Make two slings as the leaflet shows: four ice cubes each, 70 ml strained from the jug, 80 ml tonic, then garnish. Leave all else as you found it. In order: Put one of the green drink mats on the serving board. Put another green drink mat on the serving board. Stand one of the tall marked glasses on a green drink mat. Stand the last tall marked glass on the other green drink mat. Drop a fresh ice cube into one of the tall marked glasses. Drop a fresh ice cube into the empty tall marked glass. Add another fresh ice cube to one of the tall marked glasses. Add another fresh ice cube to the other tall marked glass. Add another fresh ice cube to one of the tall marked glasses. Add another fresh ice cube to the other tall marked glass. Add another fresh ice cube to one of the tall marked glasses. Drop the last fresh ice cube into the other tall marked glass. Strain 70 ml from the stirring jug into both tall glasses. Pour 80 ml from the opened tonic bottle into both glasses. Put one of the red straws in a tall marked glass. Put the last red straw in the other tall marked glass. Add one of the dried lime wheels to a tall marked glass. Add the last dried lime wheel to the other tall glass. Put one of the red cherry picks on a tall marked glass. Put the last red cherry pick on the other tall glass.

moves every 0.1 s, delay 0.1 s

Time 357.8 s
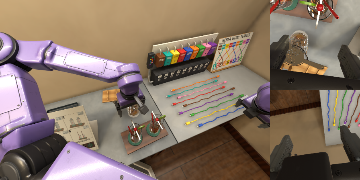C551 R629606299547586518465500594094e630547211 L497610306500600500408500461094e415538310 E520551

hold
hold
hold
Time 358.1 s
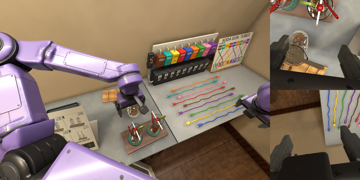C551 R629606299547586518465500594094e630547211 L497610306500600500408500461094e414538310 E520551

done
